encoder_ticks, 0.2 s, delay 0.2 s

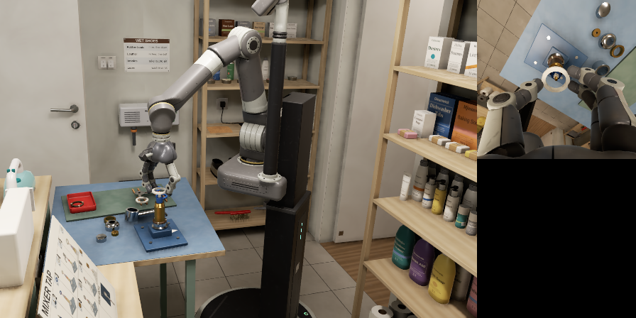R joints -85 12 -24 119 -10 58 54, 264 390 194, 1 0 -100, 98 -21 1, 46, tips 0 -37 176, 30 28 178, 0 32 178, -30 101 173. Torso joints 774. Base. Camera -563 1661 834, 37 -87 -33, -91 -40 5
1085,2179,1775,3403,1929,2713,2663,46,0,-37,176,30,28,178,0,32,178,-30,101,173,774,0,0,2048

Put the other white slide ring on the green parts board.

1145,2132,1766,3390,1886,2783,2449,31,0,-33,175,30,24,177,0,28,178,-30,101,173,773,0,0,2048
